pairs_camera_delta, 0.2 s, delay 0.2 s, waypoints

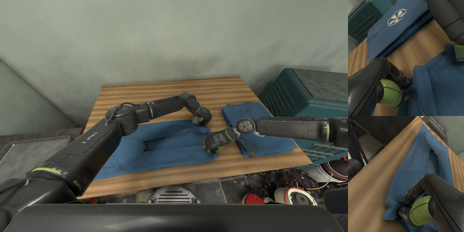R 182 180 593, -1 61 79, -99 9 -8, 1, tips 14 33 124, 21 48 125, 5 51 126, -12 48 122, -28 49 109. L 169 51 694, 0 63 78, -99 9 -7, 1, tips 13 -37 125, 21 -53 127, 1 -53 125, -13 -48 122, -27 -49 109. Base. Head 0 52. Camera 596, 0 -62 -79

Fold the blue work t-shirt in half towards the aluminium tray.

R: position x=-2 y=-4 z=-6 rotation rx=-0.2 ry=+0.0 rz=-0.1 grip=-1 thumb thumb_x=+7 thumb_y=+45 thumb_z=-25 index index_x=-4 index_y=-25 index_z=-13 middle middle_x=-1 middle_y=-15 middle_z=-8 ring ring_x=+0 ring_y=-1 ring_z=+0 little little_x=+0 little_y=+0 little_z=+0 | L: position x=-4 y=-4 z=-4 rotation rx=+0.0 ry=-0.2 rz=+0.1 grip=-1 thumb thumb_x=+9 thumb_y=-48 thumb_z=-29 index index_x=-3 index_y=+28 index_z=-14 middle middle_x=+4 middle_y=+14 middle_z=-7 ring ring_x=+0 ring_y=+1 ring_z=-1 little little_x=+0 little_y=+0 little_z=+0 | base forward=-1 left=+0 turn_left=+0.0
